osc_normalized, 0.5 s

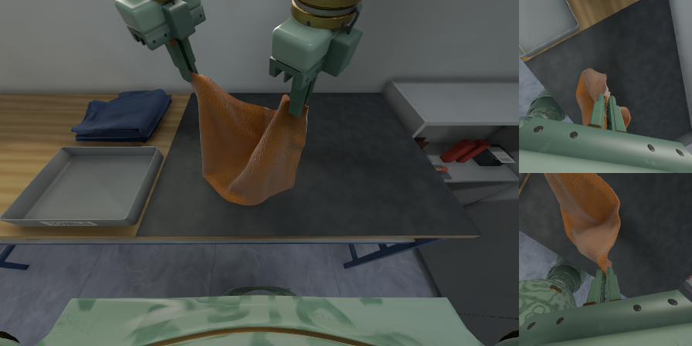R 417 -65 300, 16 0 -99, 76 -64 13, 4. L 527 142 301, 17 -2 -99, 76 -64 14, 6. Base. Head 0 55. Camera 158 0 473, 57 0 -82, 0 -100 0

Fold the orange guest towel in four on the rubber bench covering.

[0.165, -0.307, 0.263, -0.110, -0.134, 0.516, 0.96, -0.151, 0.095, 0.269, -0.108, -0.129, 0.511, 0.86, 0.000, 0.000, 0.000, 0.000, 0.000]
